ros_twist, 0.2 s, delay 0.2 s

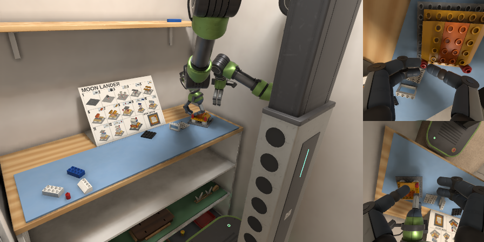R 361 -167 173, 0 0 -100, -52 85 0, 49, tips 0 -34 130, 12 32 131, -12 32 131. L 512 -124 59, 10 6 -99, -91 -40 -12, 10, tips 0 14 128, 12 -13 127, -12 -12 130. Base. Camera -396 727 626, 69 -58 -44, -63 -77 3

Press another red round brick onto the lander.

right_twist: {linear: {x: 0.002, y: 0.001, z: -0.001}, angular: {x: 0.00, y: 0.00, z: 0.00}}
right_gripper: {position: 0.049}
right_thumb: {thumb_x: 0.000, thumb_y: 0.000, thumb_z: 0.000}
right_index: {index_x: 0.000, index_y: 0.000, index_z: 0.000}
right_middle: {middle_x: 0.000, middle_y: 0.000, middle_z: 0.000}
left_twist: {linear: {x: 0.005, y: -0.001, z: -0.017}, angular: {x: 0.00, y: 0.00, z: 0.00}}
left_gripper: {position: 0.014}
left_thumb: {thumb_x: 0.000, thumb_y: 0.005, thumb_z: 0.010}
left_index: {index_x: 0.000, index_y: -0.008, index_z: 0.011}
left_middle: {middle_x: 0.000, middle_y: -0.006, middle_z: 0.005}
cmd_vel: {linear: {x: 0.000, y: 0.000}, angular: {z: 0.00}}
